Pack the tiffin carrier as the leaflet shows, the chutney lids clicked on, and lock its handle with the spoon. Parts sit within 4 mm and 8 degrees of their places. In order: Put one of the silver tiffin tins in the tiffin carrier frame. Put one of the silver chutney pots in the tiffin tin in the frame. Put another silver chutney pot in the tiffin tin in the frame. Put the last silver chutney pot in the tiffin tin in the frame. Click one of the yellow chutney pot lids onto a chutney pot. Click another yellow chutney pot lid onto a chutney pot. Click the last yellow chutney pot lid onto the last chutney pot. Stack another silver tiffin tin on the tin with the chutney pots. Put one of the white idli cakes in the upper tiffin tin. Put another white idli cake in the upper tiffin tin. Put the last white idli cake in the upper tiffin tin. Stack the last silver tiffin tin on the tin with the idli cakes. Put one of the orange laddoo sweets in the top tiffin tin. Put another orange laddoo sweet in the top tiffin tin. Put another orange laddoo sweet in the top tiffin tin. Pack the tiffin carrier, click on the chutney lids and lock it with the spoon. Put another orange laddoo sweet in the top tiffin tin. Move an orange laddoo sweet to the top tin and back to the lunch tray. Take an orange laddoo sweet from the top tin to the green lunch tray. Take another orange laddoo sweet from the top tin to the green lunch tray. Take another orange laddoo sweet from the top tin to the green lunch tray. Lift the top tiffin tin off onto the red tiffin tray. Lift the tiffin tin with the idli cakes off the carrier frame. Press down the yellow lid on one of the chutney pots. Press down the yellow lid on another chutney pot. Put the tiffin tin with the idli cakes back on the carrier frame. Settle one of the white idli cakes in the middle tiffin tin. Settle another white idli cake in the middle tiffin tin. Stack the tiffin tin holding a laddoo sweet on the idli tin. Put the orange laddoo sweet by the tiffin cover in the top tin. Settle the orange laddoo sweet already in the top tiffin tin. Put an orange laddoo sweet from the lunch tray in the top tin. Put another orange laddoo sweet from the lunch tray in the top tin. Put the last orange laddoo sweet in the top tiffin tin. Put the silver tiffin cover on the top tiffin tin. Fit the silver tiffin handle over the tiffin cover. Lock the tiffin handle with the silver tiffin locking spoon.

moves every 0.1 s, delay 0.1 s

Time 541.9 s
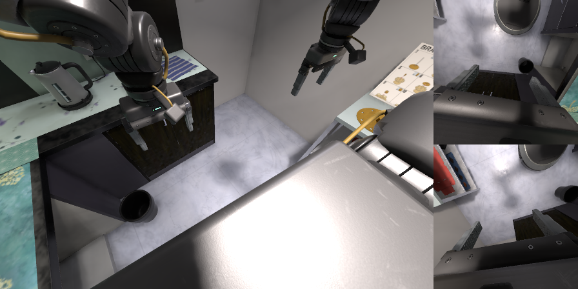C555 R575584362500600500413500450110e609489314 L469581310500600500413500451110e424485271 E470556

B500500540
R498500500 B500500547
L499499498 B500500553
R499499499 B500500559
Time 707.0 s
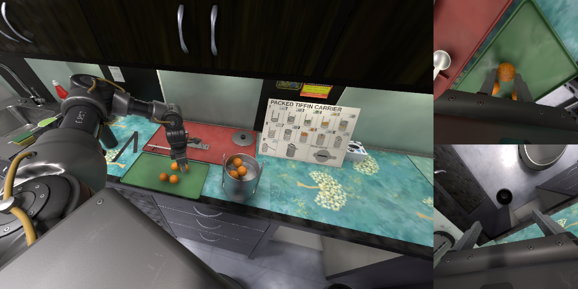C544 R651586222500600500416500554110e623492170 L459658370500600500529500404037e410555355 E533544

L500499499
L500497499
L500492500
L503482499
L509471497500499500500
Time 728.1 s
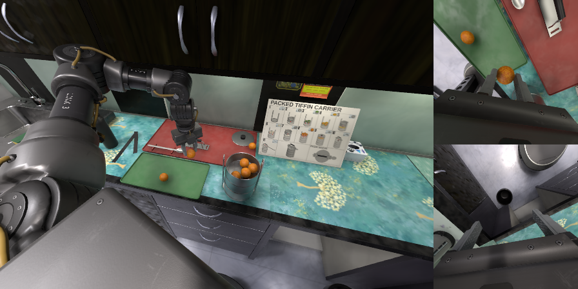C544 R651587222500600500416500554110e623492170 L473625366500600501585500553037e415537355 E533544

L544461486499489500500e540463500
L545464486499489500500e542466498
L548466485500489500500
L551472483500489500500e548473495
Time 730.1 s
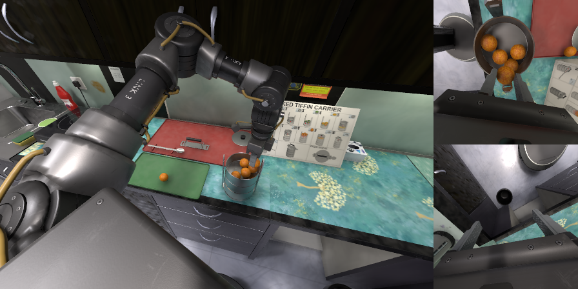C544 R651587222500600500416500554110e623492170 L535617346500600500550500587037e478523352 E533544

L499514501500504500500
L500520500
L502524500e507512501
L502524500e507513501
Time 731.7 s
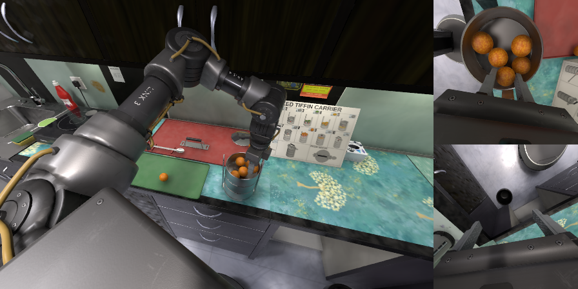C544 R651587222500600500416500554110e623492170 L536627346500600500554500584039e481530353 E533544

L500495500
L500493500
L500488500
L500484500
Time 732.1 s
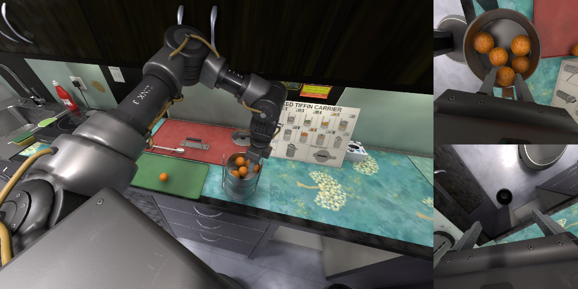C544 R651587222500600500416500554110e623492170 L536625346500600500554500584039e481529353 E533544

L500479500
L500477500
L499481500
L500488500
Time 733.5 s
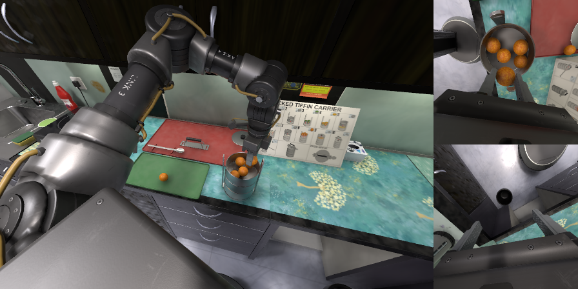C544 R651587222500600500416500554110e623492170 L530612344501600500554500584039e472520353 E533544

L443500483496499499500
L442507486494499500500
L445517494490499503500
L450528502486499505500
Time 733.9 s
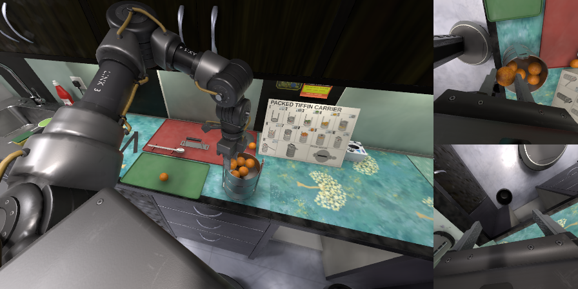C544 R651586222500600500416500554110e623492171 L510612338503600496554502584039e453520356 E533544

L456537511485500506500
L462541518487501505500e475531507
L465544522490502504500e480530506
L468545524492502502500e487529504
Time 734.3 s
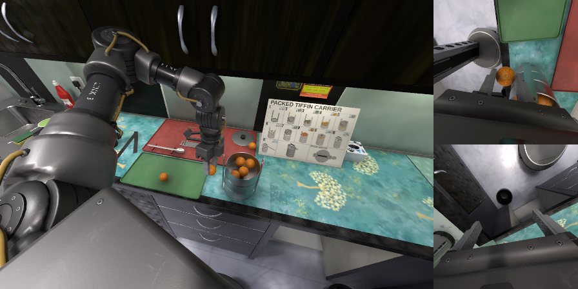C544 R651586222500600500416500554110e623492170 L492624341497598478553520582039e438531359 E533544

L470546526494502501500e487534504
L472546527496502500500e488536503
L475543526498502500500e489533503
L478538523499502500500e493528502
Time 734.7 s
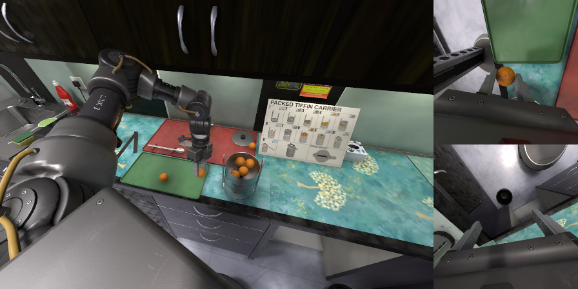C544 R651587222500600500416500554110e623492170 L480642350494595469555529578039e433544361 E533544

L485532516e496528500
L492526508e498523501
L498520503e502516500
L500514501e503508499
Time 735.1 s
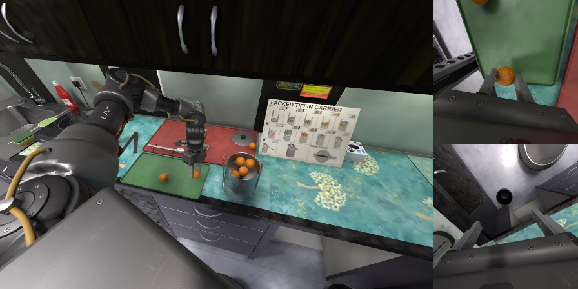C544 R651586222500600500416500554110e623492170 L474655357493594467556531577039e431554361 E533544

L501509500
L500506499
L500502500500500499500
hold
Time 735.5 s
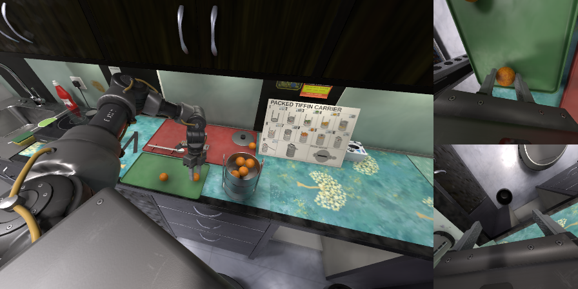C544 R651586222500600500416500554110e623492170 L474660357493594468556530577039e432557362 E533544

hold
hold
L501500500500500500510
L500500500500500500504
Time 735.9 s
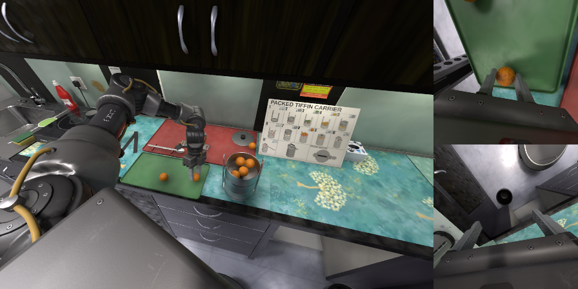C544 R651586222500600500416500554110e623492170 L474660357494595468556530577039e432557362 E533544

L500499500
L500497501
L501493502
L501486504
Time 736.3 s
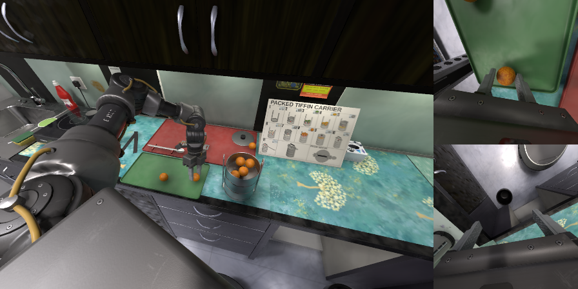C544 R651586222500600500416500554110e623492170 L474659358494595468556530577043e432557362 E533544

L502479506
L506471507502501500500
L512465506504501499500
L521458503507502499500
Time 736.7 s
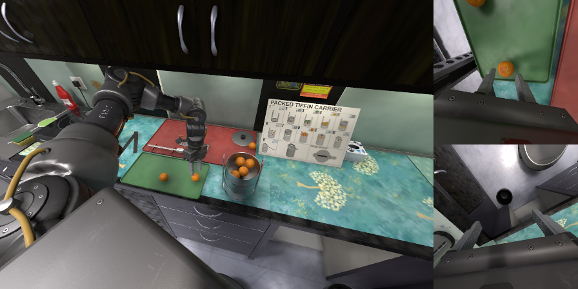C544 R651586222500600500416500554110e623492170 L475651360494595469557528577043e431553361 E533544

L527454500509503498500e507469499
L532451499511505497500e511466498
L534450498511506496500e511466497
L536451498512508495500e514468496
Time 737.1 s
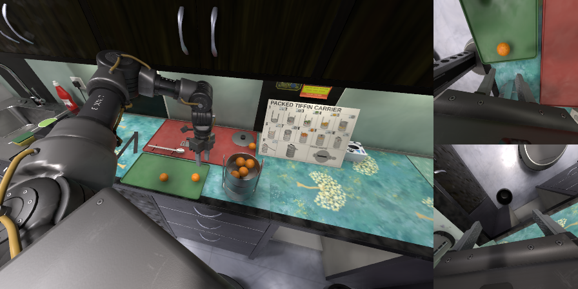C544 R651587222500600500416500554110e623492170 L486633360497598482561516577043e433542361 E533544

L538452499512509494500e517463494
L540456501509510495500e526460492
L543461503506511497500e534464491
L546471503503510499500
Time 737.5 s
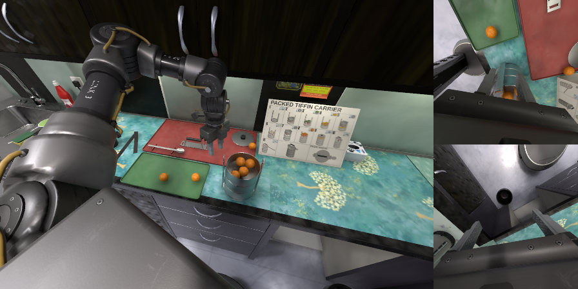C544 R651587222500600500416500554110e623492170 L501615360502600496571501571043e440528359 E533544

L547482502501508500500
L543501499501506501500
L537517495501506501500
L529527491502505501500
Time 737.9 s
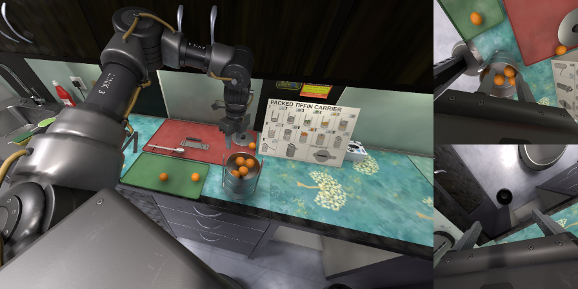C544 R651586222500600500416500554110e623492170 L518610360501600498578500563043e456521357 E533544

L521528491
L513521493501502500500
L506513496
L502505498
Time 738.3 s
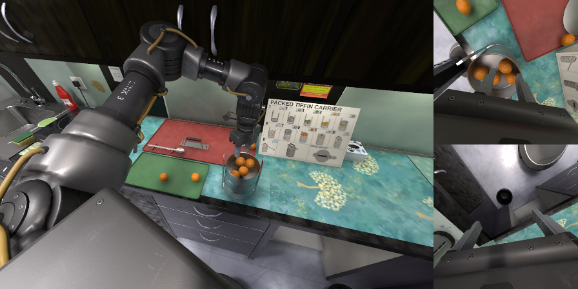C544 R651586222500600500416500554110e623492170 L525619357500600499581500559043e468527357 E533544

hold
hold
hold
L500502500
L499504499
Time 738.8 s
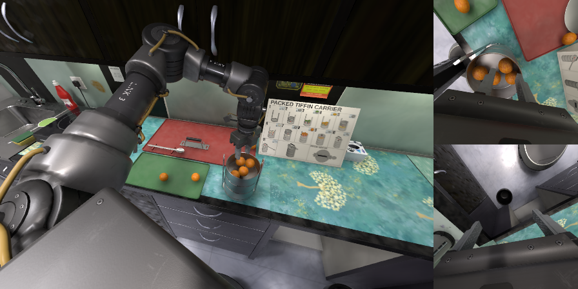C544 R651586222500600500416500554110e623492170 L526620357500600499581500559043e469528357 E533544

L499508497
L499510497
L499512498
L499513500501500500500e502504501
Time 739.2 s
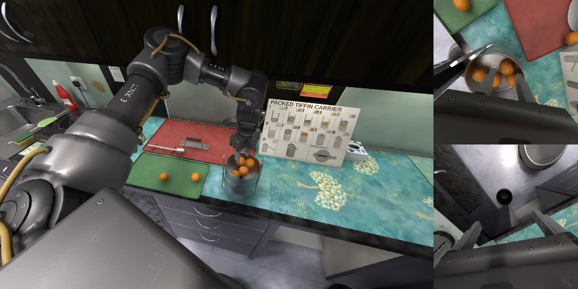C544 R651586222500600500416500554110e623492170 L526623356500600499581500559043e469530357 E533544

L500513501
L500512502
L501509502
L500506501
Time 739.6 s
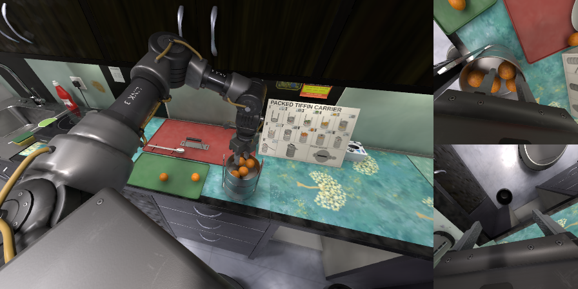C544 R651587222500600500416500554110e623492170 L526628357500600500581500559043e470532358 E533544

L500503501
hold
L500500500
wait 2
L500500500500500500492
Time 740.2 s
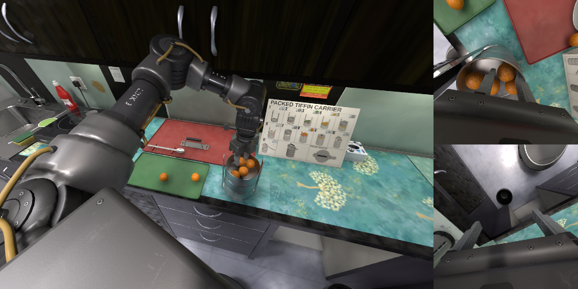C544 R651587222500600500416500554110e623492170 L526630357500600500581500559043e470534358 E533544

hold
hold
hold
L499498500
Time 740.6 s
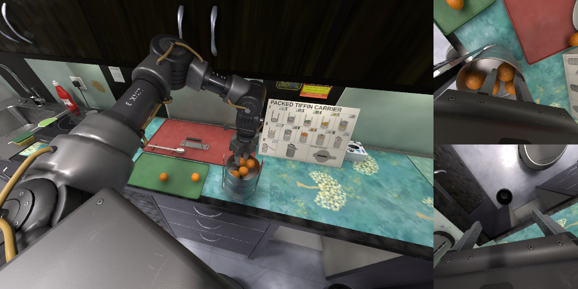C544 R651587222500600500416500554110e623492170 L526630357500600500581500559037e470534358 E533544

L499496500
L499492499
L500489498500500500497
L500486497
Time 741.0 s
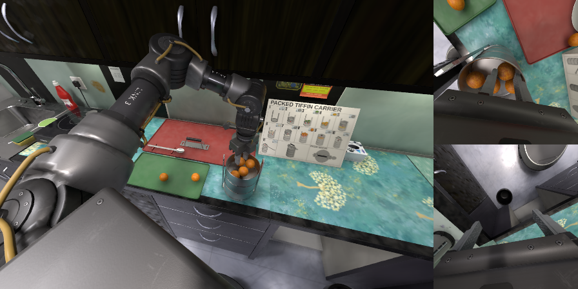C544 R651587222500600500416500554110e623492170 L526628357500600500581500559035e470533358 E533544

L500489498
hold
hold
hold
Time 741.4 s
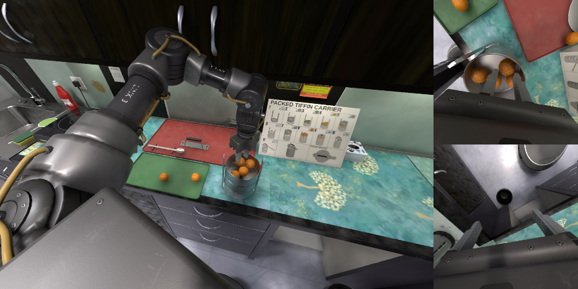C544 R651587222500600500416500554110e623492171 L526624356500600500581499559033e469530357 E533544

L500500500500500500511
hold
hold
hold
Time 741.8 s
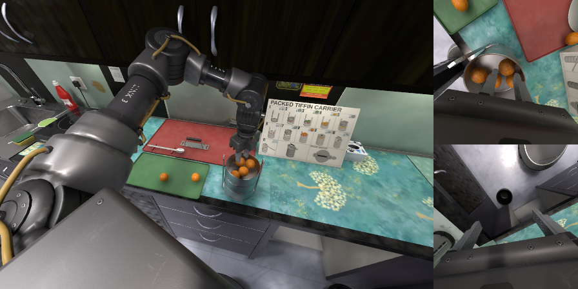C544 R651587222500600500416500554110e623492170 L526624356500600500581499559041e469530357 E533544

hold
L500502500500498500500
L500505500500496500500
L500508500500493500500
L500510501499493500500
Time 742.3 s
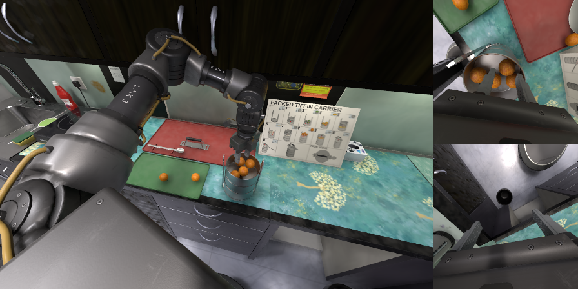C544 R651587222500600500416500554110e623492170 L526625356500600500579499561044e469531357 E533544

L500511501
L500512502500498500500
L500509502
L500506501
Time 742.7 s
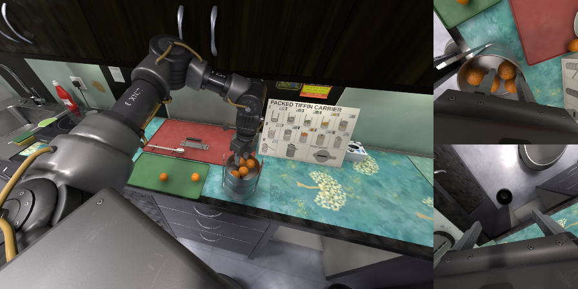C544 R651587222500600500416500554110e623492170 L526629356500600500575500566044e470534358 E533544

L500503499
hold
hold
hold
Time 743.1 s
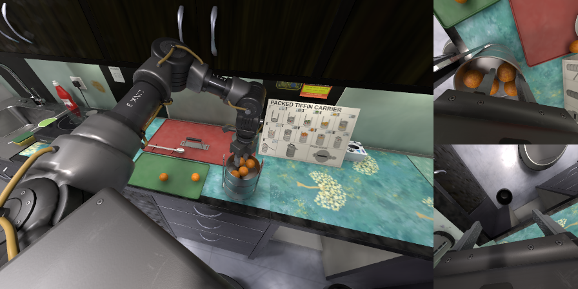C544 R651587222500600500416500554110e623492170 L526631356500600500575500566044e470535358 E533544

L500500500500500500490
hold
hold
hold
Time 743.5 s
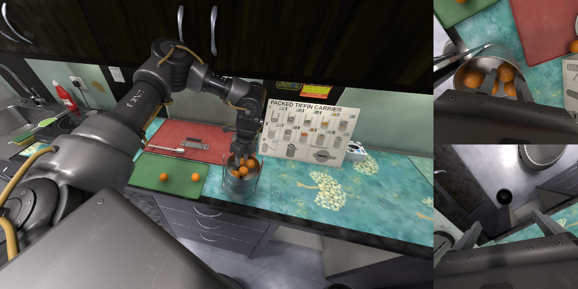C544 R651587222500600500416500554110e623492170 L526631356500600500575500566039e470535358 E533544

L499499500
L499497500500500500494
L500493500
L500489499
L499485498
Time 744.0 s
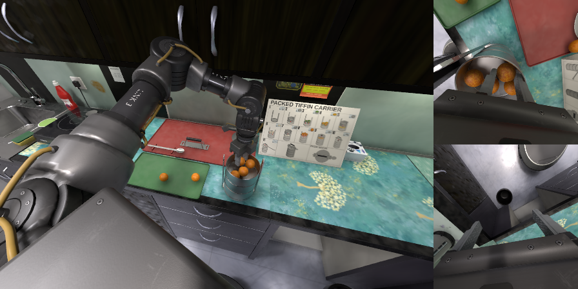C544 R651587222500600500416500554110e623492170 L526629356500600500575500566039e470535358 E533544

L499483498
L499479499
L500475500
L498472498
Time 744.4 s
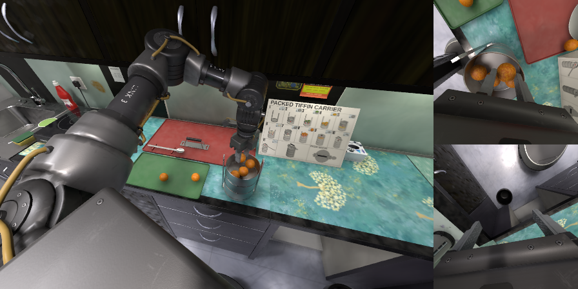C544 R651587222500600500416500554110e623492170 L526622356500600500575500566039e469531357 E533544

L494474492498501499500
L487478482496502497500e478485499
L476485471494502495500
L465491464492502494500
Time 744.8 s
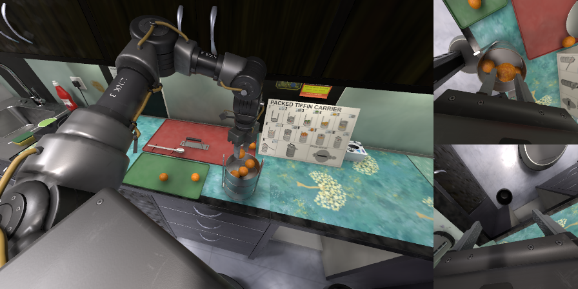C544 R651587222500600500416500554110e623492170 L522613352503600497576500565039e464525357 E533544

L457498462490501492500
L454504468490500490500
L454511480492497486500
L457515493496494483500e414531492
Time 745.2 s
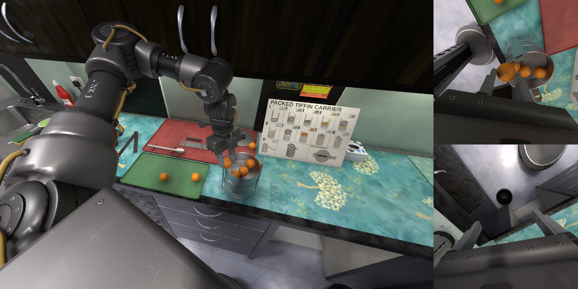C544 R651586222500600500416500554110e623492170 L507612339514598486576498565039e442527359 E533544

L462519505500492481500e414535484
L468520513502491480500
L473523520503491480500
L475525526503491481500
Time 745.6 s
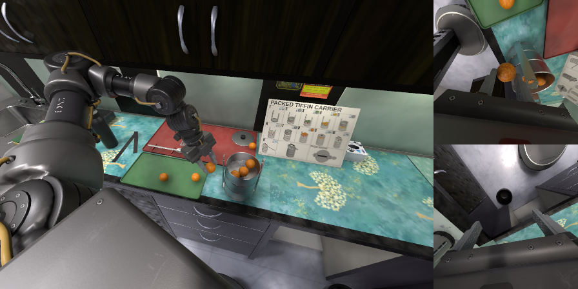C544 R651586222500600500416500554110e623492170 L493620341540591489566480572039e410540354 E533544

L475530531502492482500
L474533536501492483500
L474536538500492484500
L475537538499493486500
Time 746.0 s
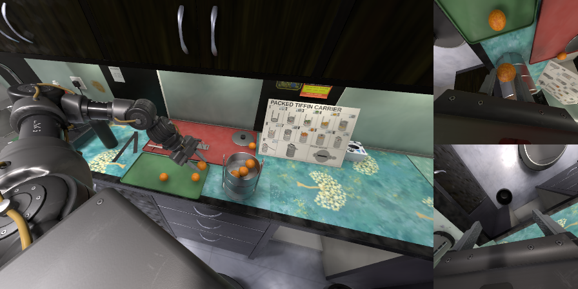C544 R651586222500600500416500554110e623492170 L483631353561579496552465578039e386554341 E533544

L476539537497494488500
L478538535496495490500
L482533530496496493500
L486526523497497495500
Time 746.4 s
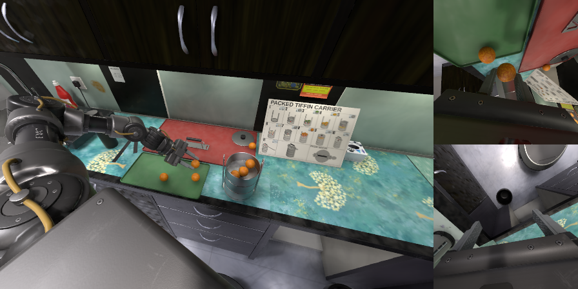C544 R651586222500600500416500554110e623492170 L474646367572569498540461583039e382560336 E533544

L491517514498498497500
L495510507e505502504
Le503499503
hold
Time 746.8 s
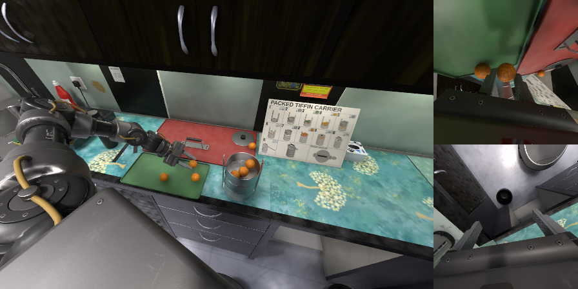C544 R651587222500600500416500554110e623492170 L471653372575567498537462585039e384564338 E533544

hold
L500500500
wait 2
L500501500
L500504500
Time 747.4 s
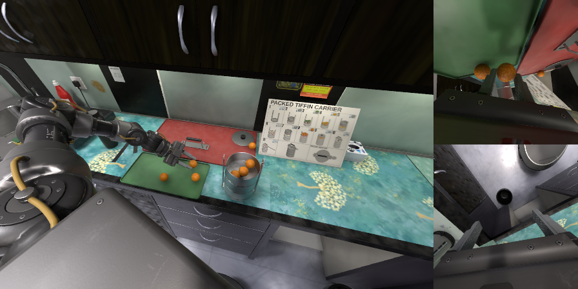C544 R651586222500600500416500554110e623492170 L471652372575567498537462585039e385563339 E533544

L500509500
L500513499
L500513499
L500510500
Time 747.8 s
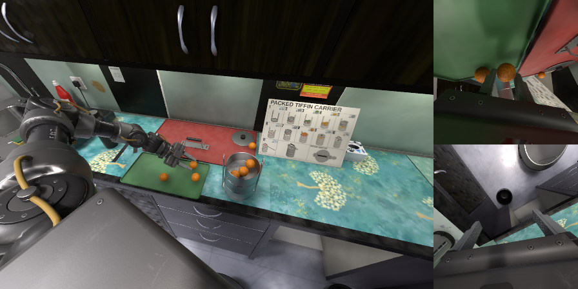C544 R651586222500600500416500554110e623492170 L471655372575567498537462585039e386564340 E533544

L500506500
L500503500
hold
hold
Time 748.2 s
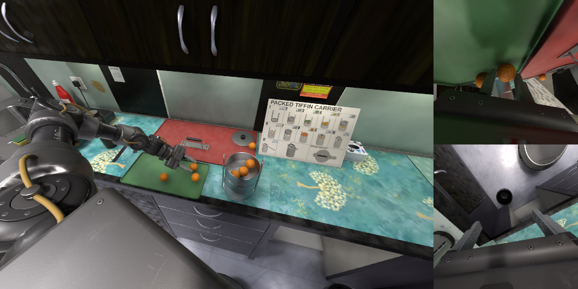C544 R651586222500600500416500554110e623492170 L471658372575567498537462585039e387565340 E533544

hold
L500500500500500500510
L500500500500500500503
L499499500
L496497500
L492493500
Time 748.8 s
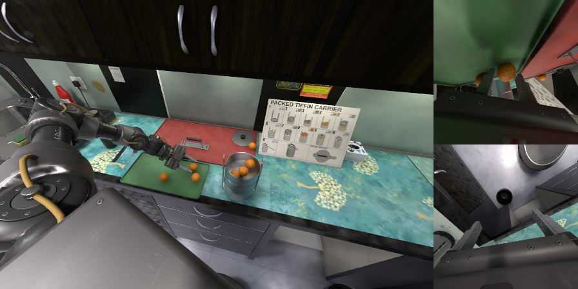C544 R651586222500600500416500554110e623492170 L471658372575567498537462585042e387565340 E533544

L486488500
L486483498500502501500
L490480492499507503500
L500477484499514506500
